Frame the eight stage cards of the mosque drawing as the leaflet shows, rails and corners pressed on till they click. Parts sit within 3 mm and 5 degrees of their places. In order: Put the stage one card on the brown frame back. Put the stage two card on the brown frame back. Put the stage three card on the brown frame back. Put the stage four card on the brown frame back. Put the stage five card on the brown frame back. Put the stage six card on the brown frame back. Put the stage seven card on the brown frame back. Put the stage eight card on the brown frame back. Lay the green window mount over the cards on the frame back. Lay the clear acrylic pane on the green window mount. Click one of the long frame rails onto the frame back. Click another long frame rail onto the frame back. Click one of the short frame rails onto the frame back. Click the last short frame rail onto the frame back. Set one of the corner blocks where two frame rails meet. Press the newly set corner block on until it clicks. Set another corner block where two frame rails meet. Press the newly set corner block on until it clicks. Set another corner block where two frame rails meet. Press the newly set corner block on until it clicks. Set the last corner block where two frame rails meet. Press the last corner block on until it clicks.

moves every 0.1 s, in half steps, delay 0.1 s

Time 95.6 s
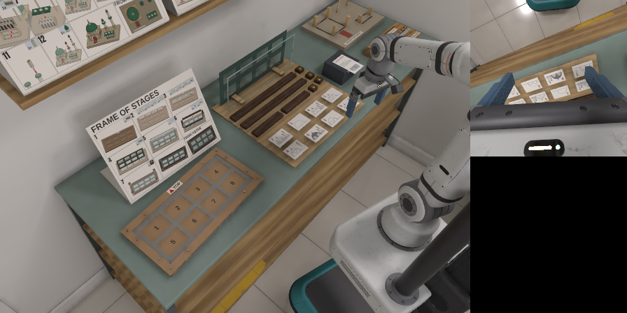C551 R605721472500600500414500448110e635627392

hold
B503500504
B512500514
B524501529
B534501546
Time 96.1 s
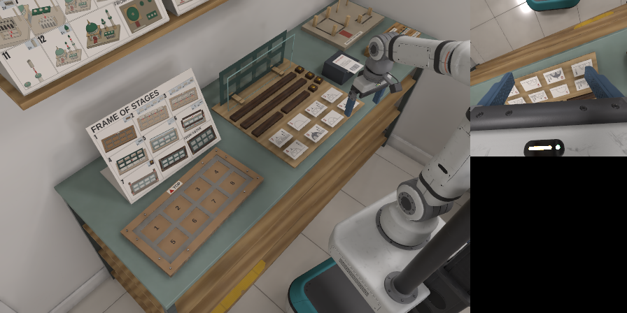C551 R602720474500600500415500447110e634627393

R496502502 B542501559
R500500498 B547503570
B549504576
B545503576
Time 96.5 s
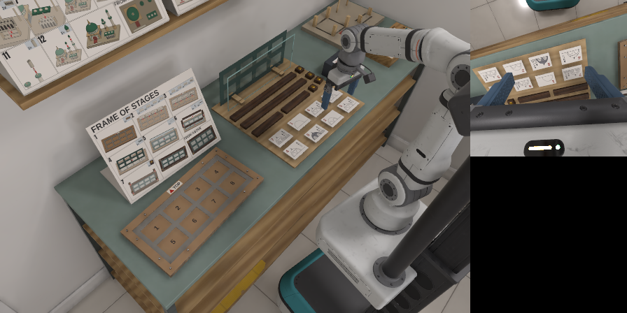C551 R582721483500600500421500438110e623627405

B538504569
B529505552
B515506533
hold
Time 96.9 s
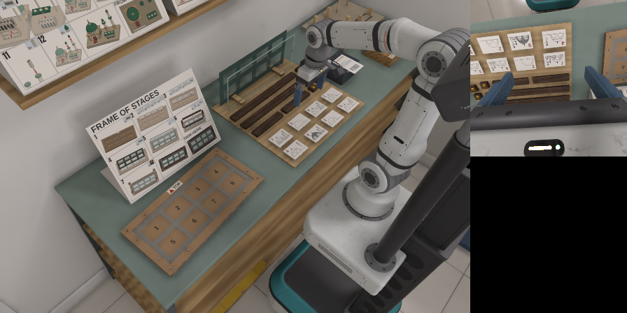C551 R561721487500600499431500427110e613627417

R506498499
hold
hold
hold
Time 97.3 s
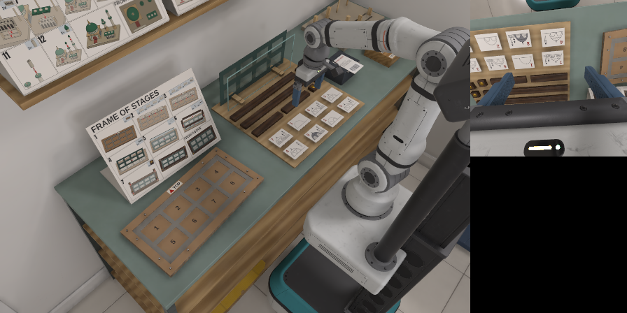C551 R561721487500600499432500427110e612627418

hold
hold
R500502502500500500483 B500500500
R503518512
R505538526
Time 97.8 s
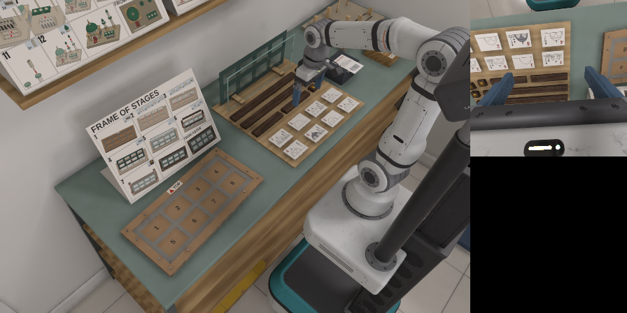C551 R561721487500600500432500427110e612627418

R509568545
R511590559
R514606571
R515612577
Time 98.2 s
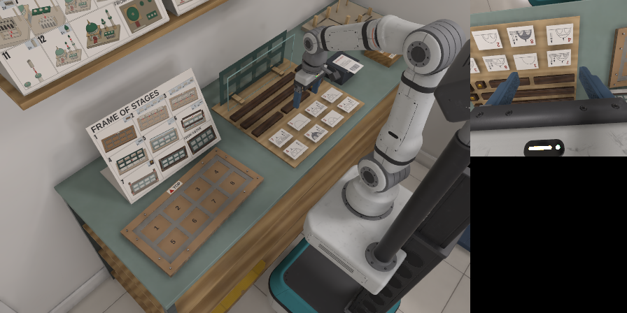C551 R563733495500600499432499427093e605627428

R517616579
R517618577
R513614565
R510608549
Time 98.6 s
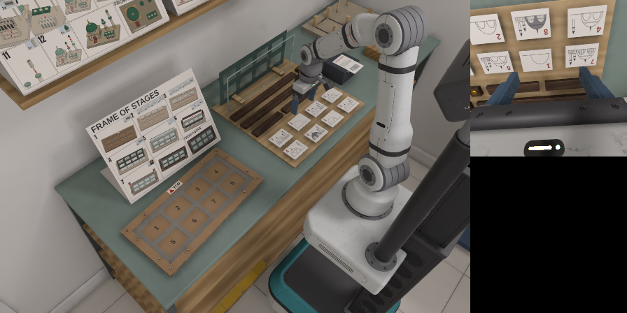C551 R566756510500600499432499427093e595633450

R506584532
R504558518
R503528508
R500510502
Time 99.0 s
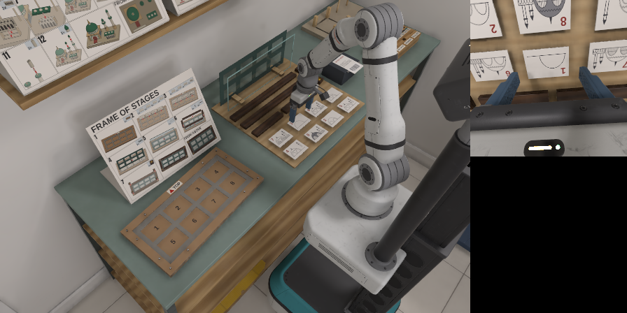C551 R567774517500600499432499427093e590641466

hold
hold
hold
R504514498
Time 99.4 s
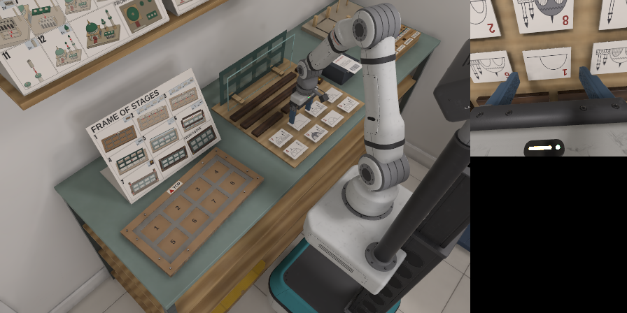C551 R567775517500600500432500427093e589641467

R504528498
R504534498
R502530498
R502524498
